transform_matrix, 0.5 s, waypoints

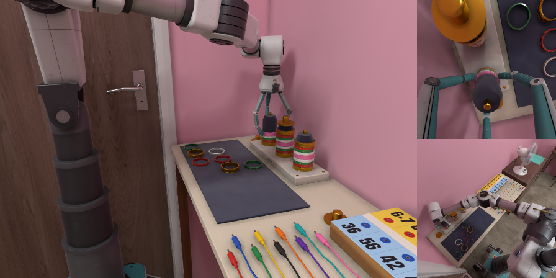R 646 110 75, 0 0 -100, -71 71 0, 58, tips 0 -34 199, 31 18 199, -31 19 199. Base. Camera 170 -869 416, 23 92 -32, 97 -25 -4
matrix: -0.708 -0.706 -0.003 0.646 -0.706 0.708 -0.001 0.110 0.003 0.001 -1.000 0.075; gripper: 0.058; thumb: 0.000 -0.034 0.199; index: 0.031 0.018 0.199; middle: -0.031 0.019 0.199
base: 0.000 0.000 0.000

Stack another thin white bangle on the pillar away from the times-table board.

matrix: -0.712 -0.702 0.005 0.647 -0.702 0.712 -0.003 0.110 -0.001 -0.006 -1.000 0.096; gripper: 0.065; thumb: 0.000 -0.039 0.199; index: 0.033 0.019 0.200; middle: -0.034 0.020 0.199
